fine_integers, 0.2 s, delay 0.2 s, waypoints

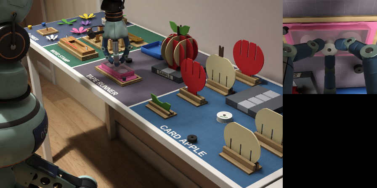R 255 237 55, -1 -1 -100, -9 100 -1, 19, tips 0 -18 146, 15 9 146, -15 9 146. Base. Camera 418 -1131 613, -5 89 -45, 100 4 -4
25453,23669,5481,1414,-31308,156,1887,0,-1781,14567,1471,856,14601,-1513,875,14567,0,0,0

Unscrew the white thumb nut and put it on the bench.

25477,23646,5575,14971,-27523,116,457,0,-304,13863,-432,-325,13409,420,-162,13397,-57,-19,0
